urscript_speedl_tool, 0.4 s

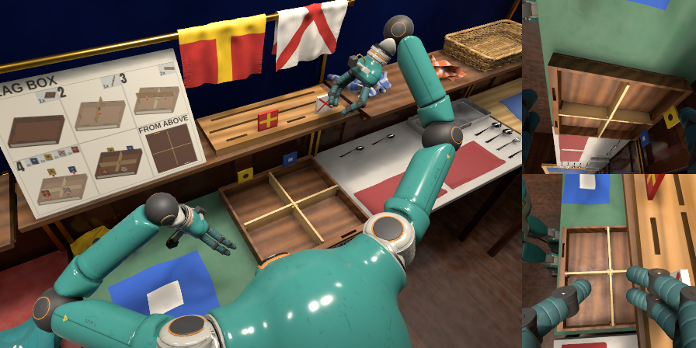R 235 537 803, -52 83 -21, -47 -7 88, 32, tips 0 -25 145, 12 24 146, -12 24 147. L -121 771 534, 36 86 36, -65 -5 76, 126, tips 0 75 145, 12 -74 147, -12 -74 147. Base. Camera 1795, 1 71 70, 100 -2 0

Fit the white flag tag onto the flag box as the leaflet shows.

speedl(in_tool([-0.027, 0.068, -0.052, 0.03, 0.01, 0.05]), a=5) # right
rq_move(190) # right
set_thumb([0.000, 0.000, 0.000]) # right
set_index([0.000, 0.000, 0.000]) # right
set_middle([0.000, 0.000, 0.000]) # right
speedl(in_tool([0.000, 0.000, 0.000, 0.00, 0.00, 0.00]), a=5) # left
rq_move(0) # left
set_thumb([0.000, 0.000, 0.000]) # left
set_index([0.000, 0.000, 0.000]) # left
set_middle([0.000, 0.000, 0.000]) # left
set_base([0.000, 0.000, 0.000])
